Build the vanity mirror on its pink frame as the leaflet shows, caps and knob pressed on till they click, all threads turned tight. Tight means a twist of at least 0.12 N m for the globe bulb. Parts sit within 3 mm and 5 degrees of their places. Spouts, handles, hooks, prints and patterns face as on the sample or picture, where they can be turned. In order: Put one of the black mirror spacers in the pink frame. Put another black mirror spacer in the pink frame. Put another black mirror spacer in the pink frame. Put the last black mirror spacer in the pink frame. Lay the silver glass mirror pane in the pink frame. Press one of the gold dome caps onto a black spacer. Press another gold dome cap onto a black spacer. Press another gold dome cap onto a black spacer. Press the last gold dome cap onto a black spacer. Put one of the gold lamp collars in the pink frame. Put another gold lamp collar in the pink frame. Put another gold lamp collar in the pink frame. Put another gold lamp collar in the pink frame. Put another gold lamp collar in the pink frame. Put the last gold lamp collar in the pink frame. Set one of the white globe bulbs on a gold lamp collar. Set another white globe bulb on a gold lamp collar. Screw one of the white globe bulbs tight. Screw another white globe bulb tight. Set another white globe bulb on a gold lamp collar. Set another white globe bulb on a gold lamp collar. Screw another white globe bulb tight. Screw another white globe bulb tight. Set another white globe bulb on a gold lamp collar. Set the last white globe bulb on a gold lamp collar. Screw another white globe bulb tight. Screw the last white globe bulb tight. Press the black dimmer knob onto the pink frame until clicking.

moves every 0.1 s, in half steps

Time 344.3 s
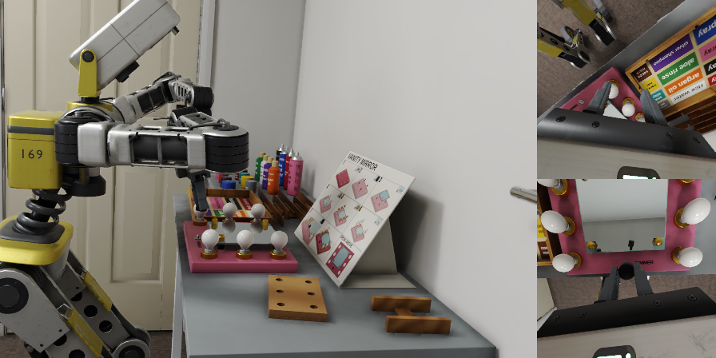C511 R464583564523597509539499408025e482535493 L453571612500600500561500579052e421513676

R490568510503486500500
R497556503503490500500
R500540500e499516493
R500524500
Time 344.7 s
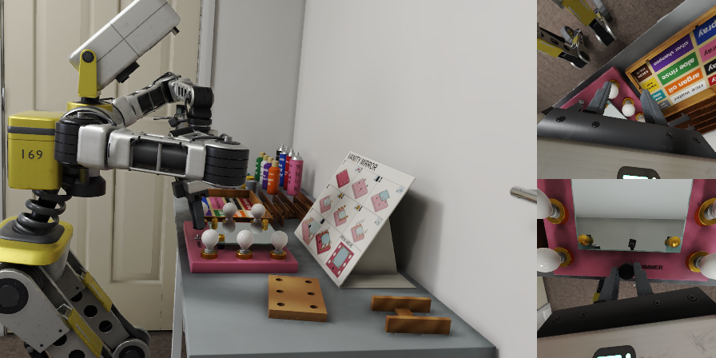C511 R463594565522597511544500410025e482542493 L453571612500600500561500579052e421513676

R500512500
R500506500
R500504500
hold
